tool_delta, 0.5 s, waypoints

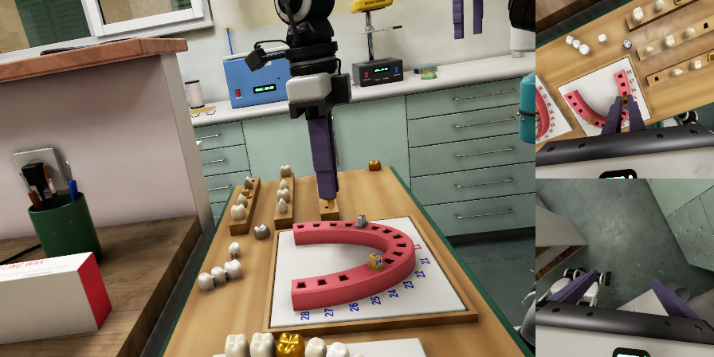R 608 61 1293, 0 100 0, 73 0 69, 128. L 56 209 558, 0 100 0, 31 0 95, 14. Base. Camera 322, -5 31 95, 99 16 0

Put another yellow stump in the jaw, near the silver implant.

R500500500 L500501508500500500486 B500500500
